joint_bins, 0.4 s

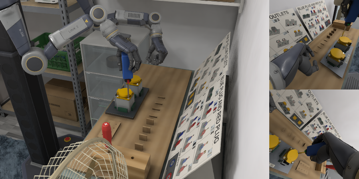R joints -16 20 -22 96 -23 -86 29, 490 -35 244, 6 -19 -98, 100 4 5, 39, tips 7 17 124, 21 68 125, 4 74 125, -12 77 121, -28 67 109. L joints 30 31 -18 54 56 -81 -45, 521 207 143, -27 -42 -87, -84 54 0, 6, tips 18 -32 107, 18 -62 108, 6 -44 74, -10 -40 66, -22 -39 59. Torso joints 766. Base. Camera 817 -887 743, -28 78 -55, 95 33 -1

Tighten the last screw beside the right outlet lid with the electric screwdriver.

138 122 129 142 145 138 92 63 129 126 129 128 129 129 128 128 128 128 128 128 128 128 128 129 127 128 130 128 128 128 17 128 128 128 128 128 128 128 128 128 128 128 128 128 128 128 128 128 128 128
